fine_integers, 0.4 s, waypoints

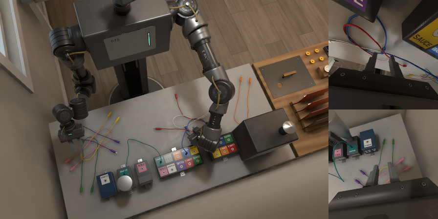R 410 -380 162, 65 0 -76, 0 -100 0, 26. L 477 198 53, -55 -17 -82, 30 -96 0, 34. Base. Camera 779 -93 1489, -31 12 -94, 32 95 2
41045,-37965,16240,-29469,61,-10822,2599,47664,19758,5292,28794,4364,-9102,3399,0,0,0

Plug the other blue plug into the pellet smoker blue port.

41040,-37906,16269,-29470,60,-10823,2599,47281,19681,4951,28263,5146,-9408,3399,-9,0,-1
